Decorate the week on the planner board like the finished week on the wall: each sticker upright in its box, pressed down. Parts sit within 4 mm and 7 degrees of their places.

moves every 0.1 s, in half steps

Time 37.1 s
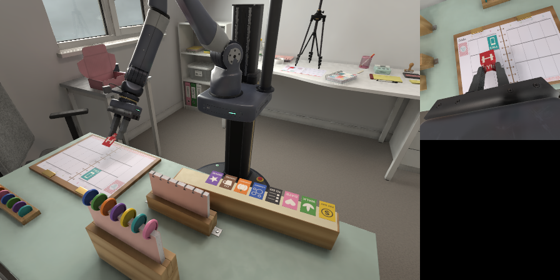C531 R411603420469576443410496544027e461482472

hold
R499500502
hold
hold
hold
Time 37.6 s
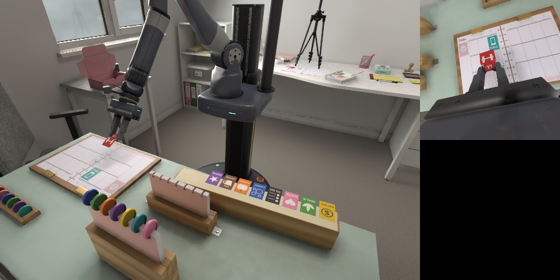C531 R411603420469576443410496544027e461482472

R482506505501500498500
R462516510503500497500
R447530512502500494500
R437540514501502493500
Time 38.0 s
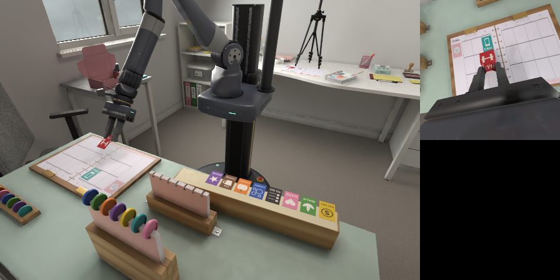C531 R404606421471578444410498544027e455486473

R434548514501504493500
R437548511500504494500
R447538509500504500500
R461526508
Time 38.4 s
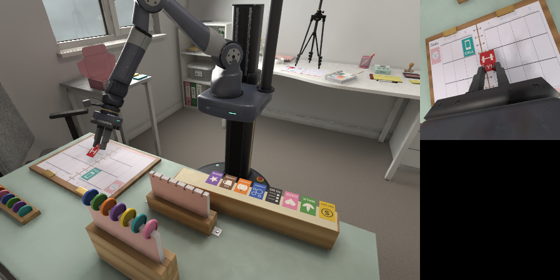C531 R390617424473579445411501546027e445497473

R476514506500502503500
R486506504500502503500
R493502502
hold
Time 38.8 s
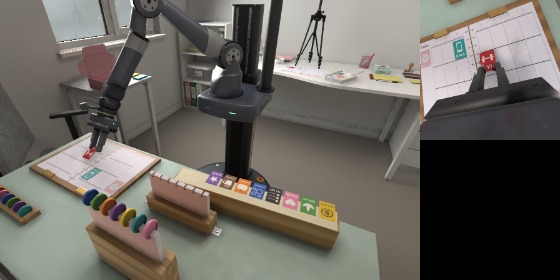C531 R386619425471579446412500547027e443500473

R499500502
hold
hold
hold
hold
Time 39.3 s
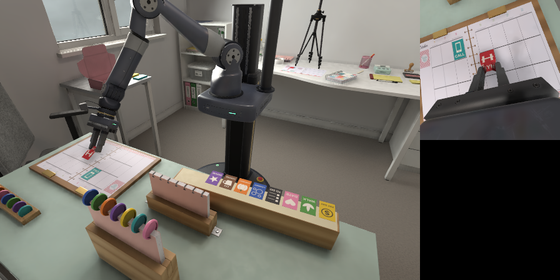C531 R386619425471579446412500547027e443501473

R501508498
R501516498499500502500
R501516498
R500508500
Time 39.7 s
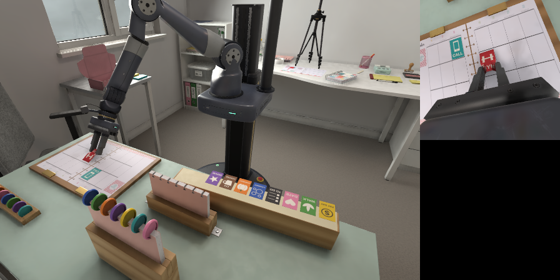C531 R386622424470578445412499547027e442503473

hold
hold
hold
R502498501500500500516
hold
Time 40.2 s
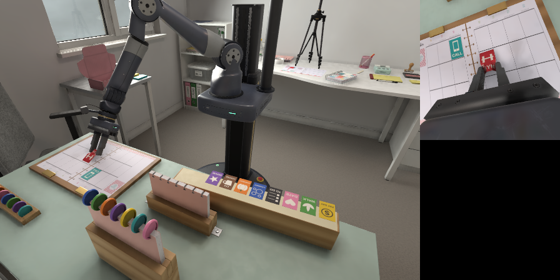C531 R386622424470578445412499547032e441503473

hold
hold
hold
hold
R502496501
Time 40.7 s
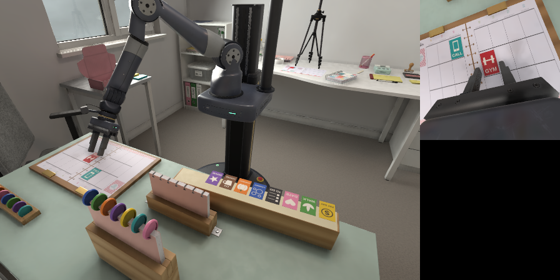C531 R386622424470578445412499547043e441503473

R502490501
R502490501
R502494501
hold
hold
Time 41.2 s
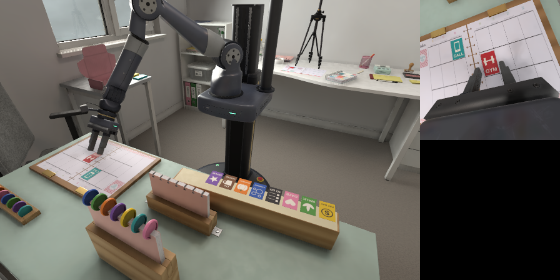C531 R386621425470578445412499547043e442502473

R500498497500502500460
R497496495500502500460
R497500495500500500463
R498506496
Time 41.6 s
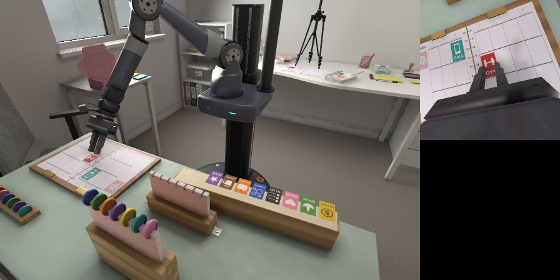C531 R385621424470578446412499548024e442502472

R500514497
R501520498
R500514500
R500510500501500498500
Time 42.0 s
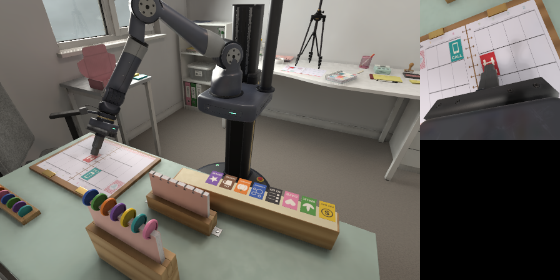C531 R385623423470578445412499547000e441504472

R500502497
R498492496
R492490485
R490494478
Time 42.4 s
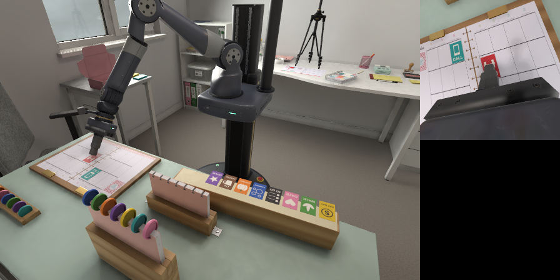C531 R384622421471579446412500547000e442504471

R493508483
R495516493
R498512499
hold
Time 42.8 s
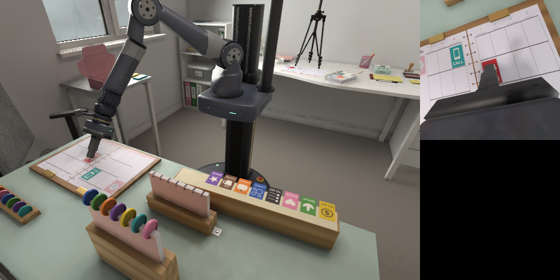C531 R383623419470578445412500547000e441506470

R498500499
R497492495
R492490485
R490494478
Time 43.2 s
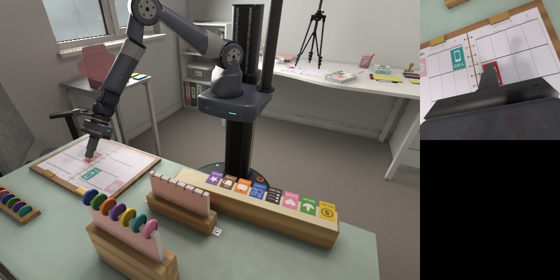C531 R382622418470579446412500547000e441505469

R492508482
R495514493
R500510500
hold
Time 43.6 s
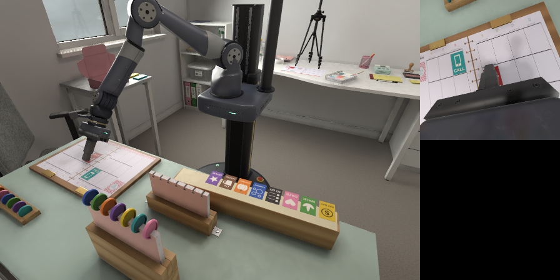C531 R381623415470578445412500547000e441507468

hold
R500496500
R504484498
R522476493501498498500
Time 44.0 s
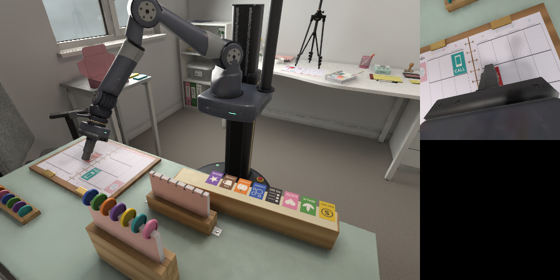C531 R381622415471579446412500547000e442506468

R547476485504498495540
R571476477505496494540
R589472468508496494539
R594470465510496495500
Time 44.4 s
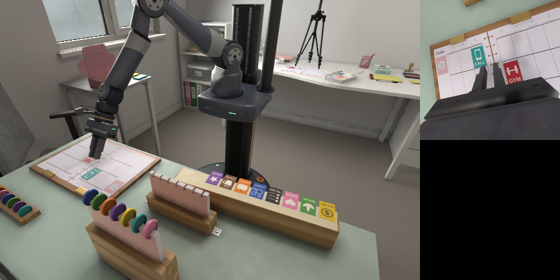C531 R395616410475582448411501545021e449498464

R597468465507496498500
R593470467506496500500
R593472467504496501500
R594472465503496503500
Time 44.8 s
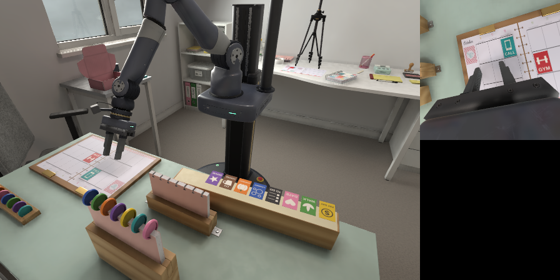C531 R415610402477584452410499543042e462489459

R594474465503498503500
R594476465502498504500
R594476468
R594478471499498502500
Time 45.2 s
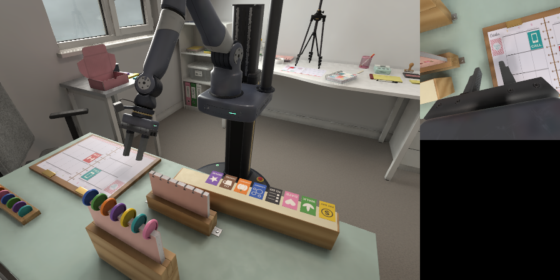C531 R436605394475584453409496542042e476482455

R596480472497500503500
R596484475497500503500
R598486476496500502500
R601488479
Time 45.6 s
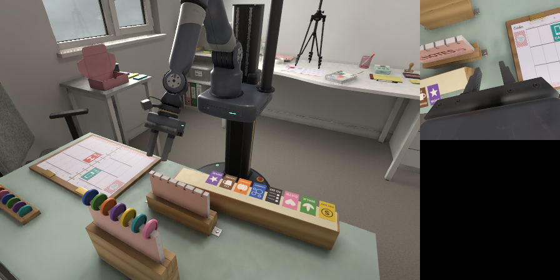C531 R458601388473583451409495542042e490478452

R602492483494500500500
R601496485494500500500
R601498485493500499500
R600506486491500498500
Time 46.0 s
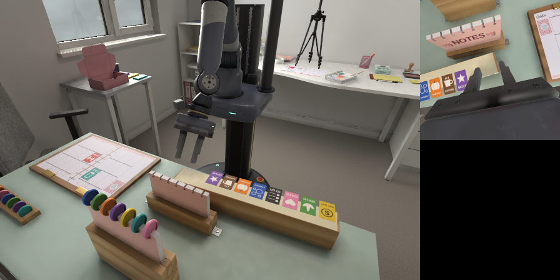C531 R480600384473581448409496542042e503476450

R598510488490498499500
R579514489492496501500
R556512491493496499500
R535510493
